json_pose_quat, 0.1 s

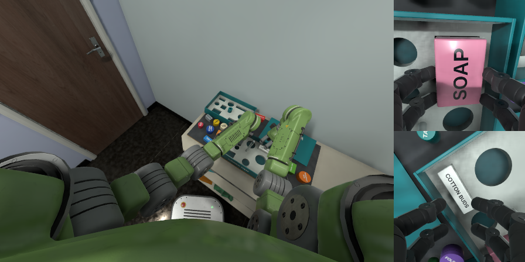R 463 -380 101, 0 0 -100, -48 88 0, 29, tips 18 -23 147, 18 22 147, -18 22 146, -18 -22 146. L 519 -242 54, 22 -13 -97, 82 -51 26, 52, tips 18 34 146, 18 -34 146, -18 -34 146, -18 34 146. Base. Camera 103 2 779, 52 4 -85, 7 -100 0
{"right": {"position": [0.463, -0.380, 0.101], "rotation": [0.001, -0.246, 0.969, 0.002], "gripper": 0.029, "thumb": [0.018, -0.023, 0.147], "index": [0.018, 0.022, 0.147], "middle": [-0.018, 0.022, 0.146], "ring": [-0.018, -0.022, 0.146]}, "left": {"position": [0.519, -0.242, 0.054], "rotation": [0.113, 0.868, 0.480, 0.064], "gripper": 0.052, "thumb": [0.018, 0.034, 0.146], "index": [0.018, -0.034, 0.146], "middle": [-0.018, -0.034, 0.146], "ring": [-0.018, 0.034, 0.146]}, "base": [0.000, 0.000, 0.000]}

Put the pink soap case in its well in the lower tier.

{"right": {"position": [0.462, -0.380, 0.101], "thumb": [0.018, -0.022, 0.147]}, "left": {"rotation": [0.112, 0.866, 0.483, 0.064], "gripper": 0.037, "thumb": [0.018, 0.027, 0.145], "index": [0.018, -0.022, 0.144], "middle": [-0.018, -0.023, 0.144], "ring": [-0.018, 0.023, 0.144]}}
